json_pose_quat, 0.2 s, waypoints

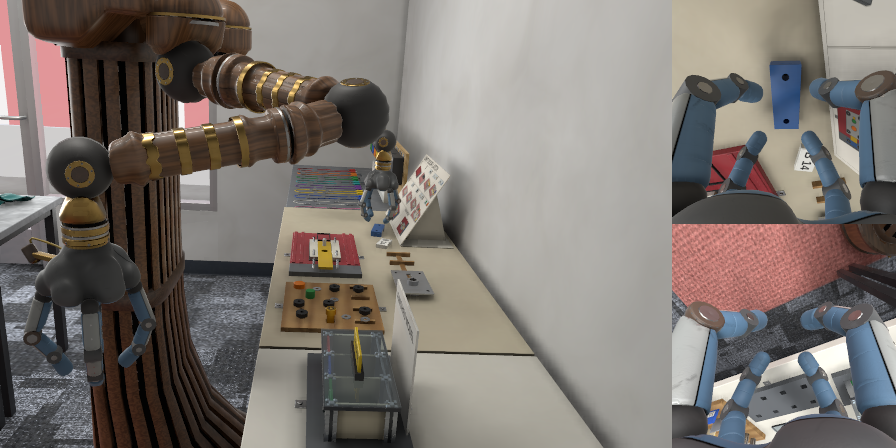R 48 -719 199, 0 0 -100, 94 34 0, 60, tips 0 -40 179, 40 0 179, 0 40 179, -40 0 179. L 607 578 66, -1 -1 -100, 86 51 -2, 79, tips 0 52 179, 46 0 178, 0 -46 178, -46 0 178. Base. Camera 349 -1459 644, 5 96 -29, 100 -3 5
{"right": {"position": [0.048, -0.719, 0.199], "rotation": [0.000, 0.573, 0.820, 0.000], "gripper": 0.060, "thumb": [0.000, -0.040, 0.179], "index": [0.040, 0.000, 0.179], "middle": [0.000, 0.040, 0.179], "ring": [-0.040, 0.000, 0.179]}, "left": {"position": [0.607, 0.578, 0.066], "rotation": [0.003, -0.497, -0.867, 0.009], "gripper": 0.079, "thumb": [0.000, 0.052, 0.179], "index": [0.046, 0.000, 0.178], "middle": [0.000, -0.046, 0.178], "ring": [-0.046, 0.000, 0.178]}, "base": [0.000, 0.000, 0.000]}

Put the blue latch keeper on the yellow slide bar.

{"right": {"rotation": [0.000, 0.573, 0.820, 0.001], "thumb": [0.000, -0.039, 0.179]}, "left": {"position": [0.609, 0.580, 0.054], "rotation": [-0.001, -0.483, -0.876, 0.000], "gripper": 0.074, "thumb": [0.000, 0.049, 0.178], "index": [0.048, 0.000, 0.178], "middle": [0.000, -0.048, 0.178], "ring": [-0.048, 0.000, 0.178]}}
